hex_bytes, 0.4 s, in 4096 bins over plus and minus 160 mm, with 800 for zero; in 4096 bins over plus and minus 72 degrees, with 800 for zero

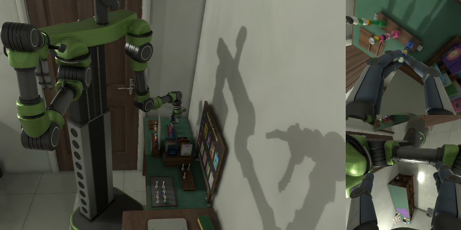R -394 463 908, 1 90 43, 8 43 -90, 126, tips 0 -75 146, 12 74 147, -12 74 147. L 127 1278 1769, -13 97 21, 52 25 -82, 3, tips 0 11 147, 12 -11 148, -12 -7 146. Base. Camera 2165, 5 56 82, 100 -9 0

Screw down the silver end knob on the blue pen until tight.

8018008008008008000008008008008008008008008008007D27EA804806925C90FF98007D37BA8008207E58008347E3800800800
